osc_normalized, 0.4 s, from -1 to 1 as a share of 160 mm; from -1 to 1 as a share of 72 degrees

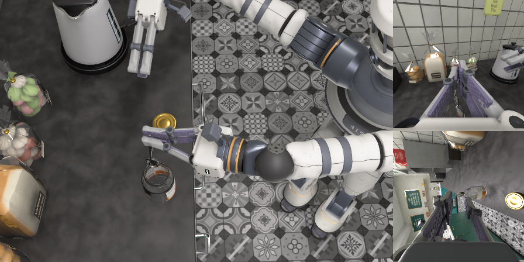R 458 -385 221, 78 51 -36, -30 -21 -93, 26. L 565 -239 243, 45 -88 -14, -89 -46 0, 1. Camera 779 98 1024, -32 -33 -89, -69 72 -2

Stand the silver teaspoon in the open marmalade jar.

[0.000, 0.000, 0.000, 0.000, 0.000, 0.000, 0.57, 0.024, 0.030, 0.001, -0.006, 0.033, 0.022, 1.00]
